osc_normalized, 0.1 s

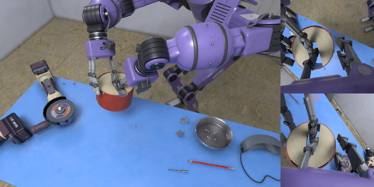R 743 266 223, 19 60 -77, 98 -6 19, 57. L 657 287 207, 14 -46 -88, -98 7 -19, 62. Camera 839 743 740, -29 -58 -76, -89 45 0

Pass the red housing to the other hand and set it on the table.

[0.000, 0.000, 0.000, 0.000, 0.000, 0.000, 0.45, -0.010, 0.029, 0.057, 0.000, 0.000, 0.000, 0.03]
